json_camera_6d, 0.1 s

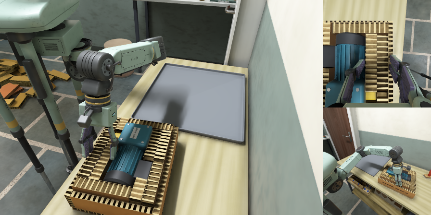R -175 125 615, -6 93 36, -98 -13 17, 65. Base. Camera 1490, 0 -78 -63
{"arm": {"position": [-0.175, 0.125, 0.615], "rotation": [-0.204, 0.342, -0.917, -0.977, -0.131, 0.168], "gripper": 0.065}, "base": [0.000, 0.000, 0.000]}

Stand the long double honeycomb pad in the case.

{"arm": {"position": [-0.175, 0.125, 0.614], "rotation": [-0.203, 0.342, -0.917, -0.977, -0.130, 0.168], "gripper": 0.073}, "base": [0.000, 0.000, 0.000]}
